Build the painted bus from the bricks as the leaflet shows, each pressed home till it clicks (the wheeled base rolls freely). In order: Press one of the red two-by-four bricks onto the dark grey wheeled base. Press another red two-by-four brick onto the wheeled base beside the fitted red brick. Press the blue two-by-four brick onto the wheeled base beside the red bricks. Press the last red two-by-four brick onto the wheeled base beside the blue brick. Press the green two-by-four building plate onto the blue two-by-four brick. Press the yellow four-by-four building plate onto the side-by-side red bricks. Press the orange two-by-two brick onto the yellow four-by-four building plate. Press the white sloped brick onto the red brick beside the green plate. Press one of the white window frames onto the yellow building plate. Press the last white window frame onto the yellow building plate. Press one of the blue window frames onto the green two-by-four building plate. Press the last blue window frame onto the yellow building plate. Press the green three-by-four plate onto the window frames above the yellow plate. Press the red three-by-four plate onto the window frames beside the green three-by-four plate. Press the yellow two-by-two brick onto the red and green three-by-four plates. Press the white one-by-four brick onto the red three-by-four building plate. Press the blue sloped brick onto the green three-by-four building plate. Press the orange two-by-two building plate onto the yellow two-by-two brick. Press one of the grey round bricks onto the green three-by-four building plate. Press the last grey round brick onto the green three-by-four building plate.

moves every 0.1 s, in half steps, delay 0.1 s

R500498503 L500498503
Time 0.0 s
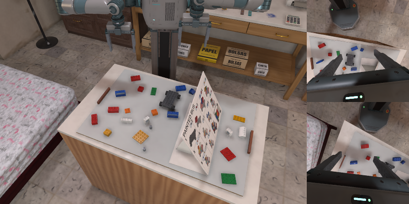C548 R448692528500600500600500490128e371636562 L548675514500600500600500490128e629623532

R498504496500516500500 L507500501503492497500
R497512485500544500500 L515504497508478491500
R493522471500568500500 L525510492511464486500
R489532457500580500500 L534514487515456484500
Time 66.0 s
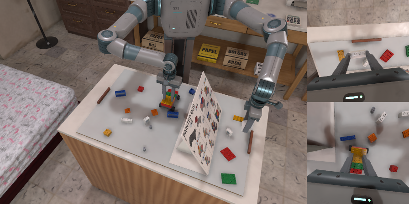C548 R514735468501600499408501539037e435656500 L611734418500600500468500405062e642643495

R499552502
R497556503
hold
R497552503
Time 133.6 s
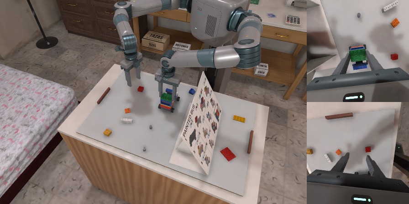C548 R464719489500600500561500579069e450653573 L512726463499600500409499541063e587631434

hold
hold
hold
L502510501
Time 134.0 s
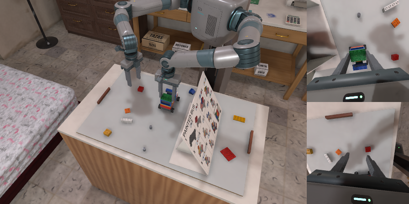C548 R465719490500600500561500579069e450653573 L512727463500600500409500541063e587631434

L502500501
L503498503
L503498503501500498510
hold
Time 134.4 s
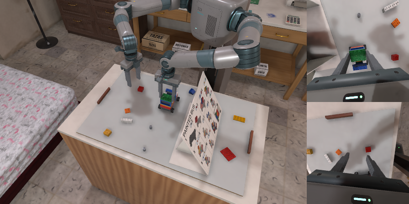C548 R464720489500600500561500579069e450653573 L512727462500600500409500541063e587631434

hold
hold
L500492503
L502470501e499484504
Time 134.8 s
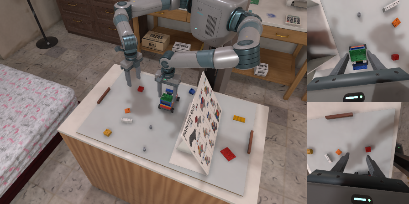C548 R464719489500600500561500579069e450653574 L512727463500600500409500541073e587631434

L502440501e508466506
L504404498e516448508
L508378496499502502513
L512364492500506500500
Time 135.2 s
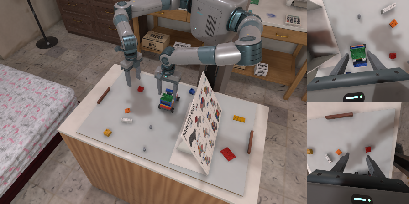C548 R464719489500600500561500579069e450653574 L512717462500600500409500541073e590624435

L520360485500508500500
L530362473500510500500
L542370462500510500500
L559386447500512500500
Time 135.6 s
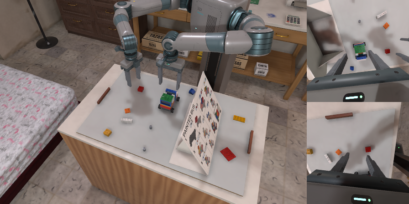C548 R464719489500600500561500579069e450653573 L515695459499600500411499545086e598614436

L574406432498514499500e580476493
L588436417500516497500e591494487
L596462408500516497500e598512482
L601482402501518498500e599526480
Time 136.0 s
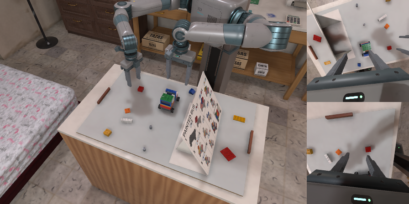C548 R464719489500600500561500579069e450653573 L527681447500600500414500552086e614612434

L602492400500518500500e600532482
L604496399498520499500e598536485
L604498402498520499500e591534490
L604498402498520499500
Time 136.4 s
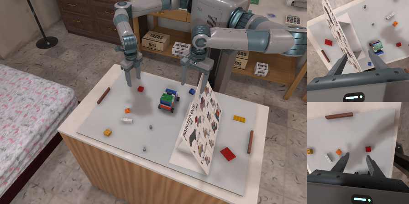C548 R464719489500600500561500579069e450653573 L543679431500600500420499560086e631618431

L602498400498520499500
L602498400498520499500
L602500400498520499500
L603506403498520499500
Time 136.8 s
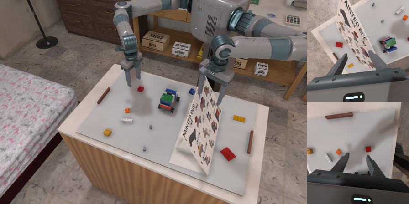C548 R465719489500600500561500579069e450653574 L559679414500600500428500569086e644624431

L600518406498520499500e557534503
L592544413498520499500e551536503
L582570422498518499500
L566596438498518499500
